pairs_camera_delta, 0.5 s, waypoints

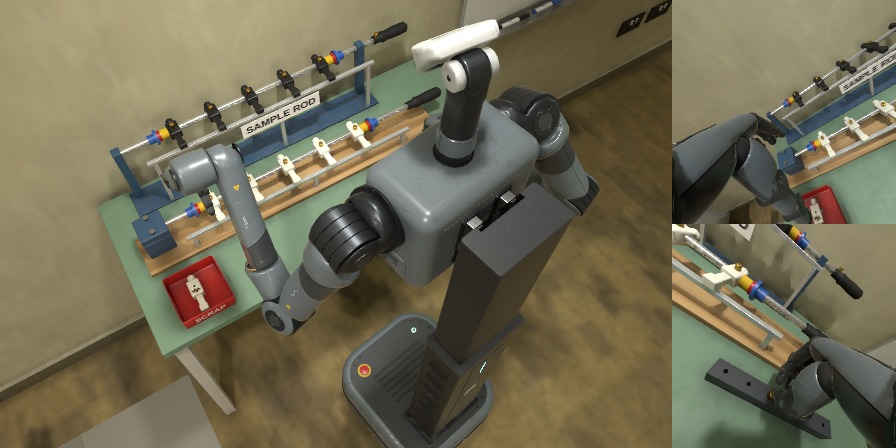R 294 -244 1700, 5 54 84, -42 -75 51, 6, tips 18 37 122, 25 60 124, 6 60 123, -13 40 65. L -313 -70 1261, 4 53 85, 63 65 -43, 96, tips 17 13 122, 29 -106 123, 6 -107 125, -18 -107 121. Base. Camera 1390, -4 -53 -85

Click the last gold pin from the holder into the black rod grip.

R: position x=+1 y=+4 z=+1 rotation rx=-0.2 ry=+0.0 rz=-0.1 grip=+12 thumb thumb_x=+0 thumb_y=-8 thumb_z=+2 index index_x=+0 index_y=+4 index_z=+1 middle middle_x=+0 middle_y=+3 middle_z=+1 ring ring_x=+0 ring_y=+0 ring_z=+1 | L: position x=+0 y=-1 z=+1 | base forward=+0 left=+0 turn_left=+0.0
